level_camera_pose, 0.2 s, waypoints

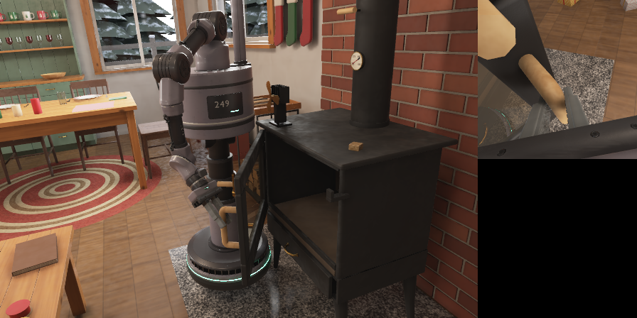R -87 596 998, 54 71 -45, -64 0 -77, 22. Camera 1249, -2 35 94, 100 7 0
R478649500554571455436500423022

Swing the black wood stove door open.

R478649500554571455436500423017
